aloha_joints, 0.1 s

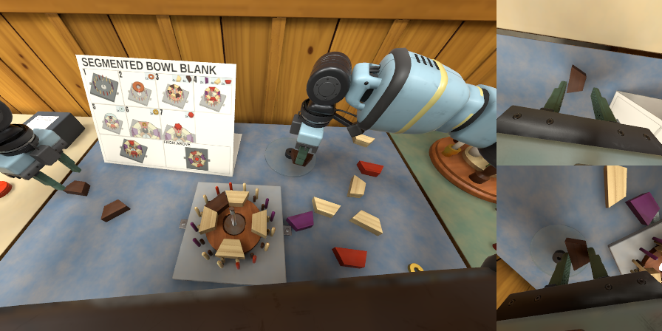R joints 117 39 -85 103 88 -93 -2, 513 -172 88, 0 0 -100, -91 41 0, 33. L joints 127 70 -102 95 91 -84 -79, 503 461 59, -1 1 -100, 98 -22 -1, 47. Torso joints 353. Base. Head -4 53. Camera 207 -5 456, 60 -4 -80, -7 -100 0
[2.209, 1.228, -1.779, 1.651, 1.589, -1.464, -1.375, 0.43, 2.050, 0.672, -1.489, 1.799, 1.531, -1.624, -0.029, 0.30, 0.353, 0.000, 0.000, 0.000, -0.070, 0.921]

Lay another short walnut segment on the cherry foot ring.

[2.210, 1.229, -1.779, 1.651, 1.589, -1.464, -1.375, 0.43, 2.071, 0.596, -1.488, 1.910, 1.565, -1.640, 0.326, 0.00, 0.353, 0.000, 0.000, 0.000, -0.067, 0.919]
